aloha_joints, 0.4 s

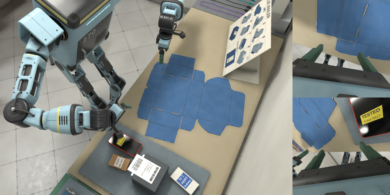R joints 79 65 -59 102 107 -77 41, 462 -284 95, -4 56 -83, -20 -82 -54, 110. L joints 105 44 -89 118 83 -84 92, 426 154 85, 3 -9 -100, 29 -95 10, 110. Torso joints 446. Base. Camera 865 -653 1072, -31 44 -84, 83 55 -2
[1.831, 0.765, -1.554, 2.067, 1.456, -1.457, 1.600, 1.00, 1.377, 1.133, -1.025, 1.781, 1.870, -1.349, 0.719, 1.00, 0.446, 0.000, 0.000, 0.000]

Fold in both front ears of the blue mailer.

[1.836, 0.767, -1.551, 2.070, 1.459, -1.460, 1.601, 1.00, 1.612, 0.916, -1.276, 1.694, 1.729, -1.415, 0.670, 1.00, 0.445, 0.000, 0.000, 0.000]
